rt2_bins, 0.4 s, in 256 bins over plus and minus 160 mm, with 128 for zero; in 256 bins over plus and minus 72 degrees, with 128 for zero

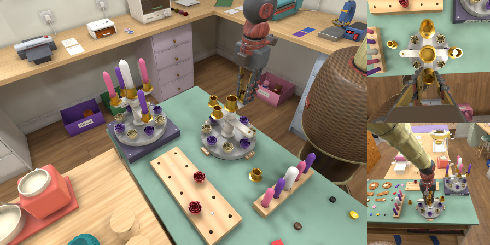R 462 200 184, 1 0 -100, 78 -63 0, 28. Camera 468 812 639, 25 -67 -70, -96 -28 -7

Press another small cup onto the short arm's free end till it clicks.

0 128 128 120 128 128 128 219
